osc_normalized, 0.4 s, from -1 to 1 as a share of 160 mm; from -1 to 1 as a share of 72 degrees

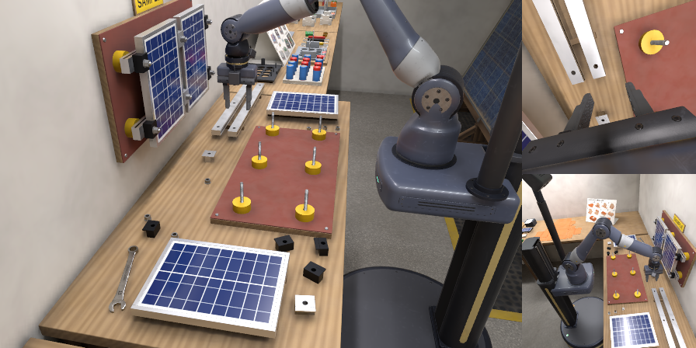R 598 -114 126, 1 -1 -100, -100 -2 -1, 54. Base. Camera 299 1045 604, 16 -84 -52, -98 -19 1

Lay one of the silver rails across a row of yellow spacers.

[0.000, -0.007, 0.003, 0.004, 0.000, 0.000, 0.02, 0.000, -0.623, -0.002]
